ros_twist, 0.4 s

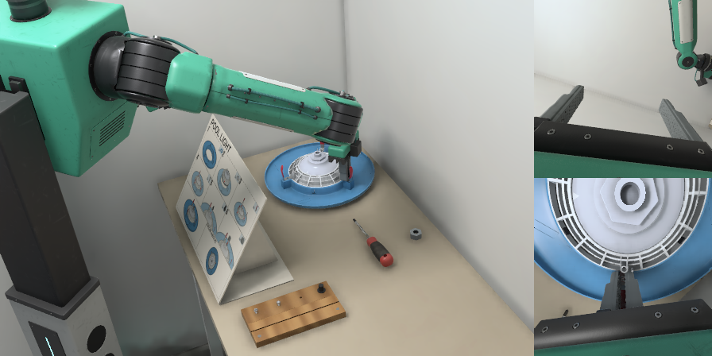R 604 -405 47, 0 0 -100, 100 2 0, 8. L 412 -59 407, 57 -78 27, 14 -23 -96, 110. Base. Camera -864 -1083 1202, 69 44 -58, 47 -88 -10

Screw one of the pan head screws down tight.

right_twist: {linear: {x: 0.005, y: -0.002, z: 0.000}, angular: {x: -0.02, y: 0.00, z: -1.55}}
right_gripper: {position: 0.005}
left_twist: {linear: {x: 0.000, y: 0.000, z: 0.000}, angular: {x: 0.00, y: 0.00, z: 0.00}}
left_gripper: {position: 0.110}
cmd_vel: {linear: {x: 0.000, y: 0.000}, angular: {z: 0.000}}
